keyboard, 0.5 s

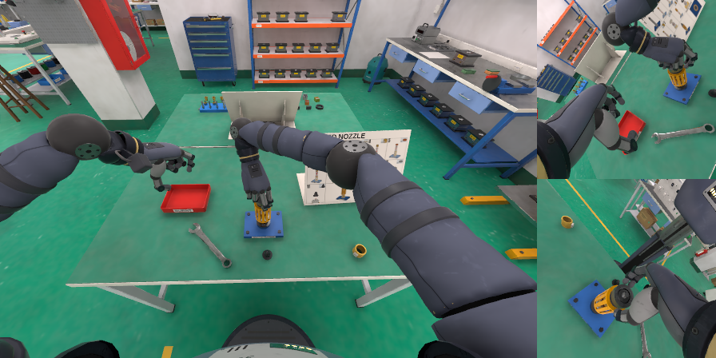R -20 501 368, 1 100 0, 36 0 -93, 53, tips 15 13 124, 24 81 125, 7 81 125, -10 41 63, -22 40 56. L -238 375 337, 0 100 0, -49 0 -87, 38, tips 15 -10 114, 15 -83 115, 7 -44 74, -10 -40 66, -21 -39 60. Base. Head 0 48. Camera 684, 0 74 67, 100 0 0

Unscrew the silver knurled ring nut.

R> d1 e56 ring 0 -1 1 little 1 0 1
